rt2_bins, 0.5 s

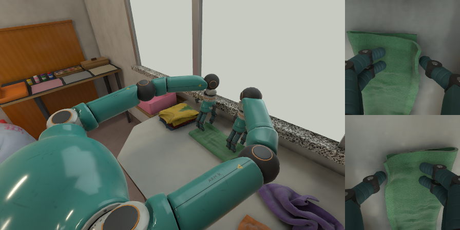R 647 -127 39, -10 2 -99, -99 7 10, 50, tips 0 -34 145, 12 33 146, -12 33 147. L 661 65 37, -11 -1 -99, 99 -3 -11, 51, tips 0 35 146, 12 -33 147, -12 -33 147. Base. Camera 106 -402 598, 49 67 -56, 77 -63 -8

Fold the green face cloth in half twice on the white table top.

0 133 127 155 130 125 128 143 128 128 128 128 128 128 128 128 128 133 128 154 129 126 114 145 128 127 128 128 129 128 128 129 128 128 128 128
